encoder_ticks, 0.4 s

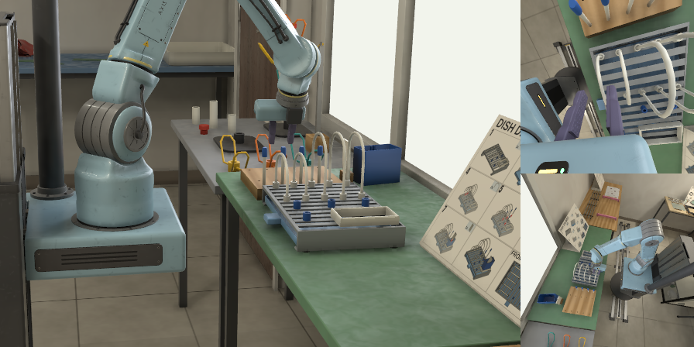R joints -42 24 -32 124 38 49 52, 446 172 144, 1 33 -94, 100 -4 0, 30. Torso joints 481. Base. Camera -33 -1624 538, 22 94 -25, 98 -22 2
1574,2321,1685,3459,2476,2604,2638,30,481,0,0,2048

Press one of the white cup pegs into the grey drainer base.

1519,2395,1661,3305,2454,2657,2819,30,480,0,0,2048
